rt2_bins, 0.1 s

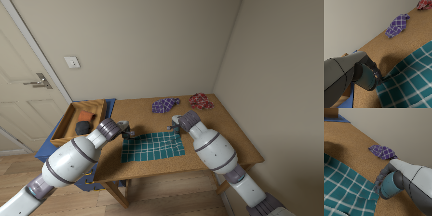R 666 -154 852, 1 0 -100, 100 4 1, 0, tips 23 53 150, 30 71 154, 5 71 153. L 653 171 851, 1 1 -100, -100 2 -1, 0, tips 22 -52 151, 31 -67 154, 6 -66 153. Base. Head -6 41. Camera 166 -8 1507, 75 -8 -66, -10 -99 0

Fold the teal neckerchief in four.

0 126 128 136 128 125 128 255 128 128 128 128 128 128 128 128 128 127 128 135 128 126 128 255 128 128 128 128 128 128 128 128 128 128 128 128 128 128
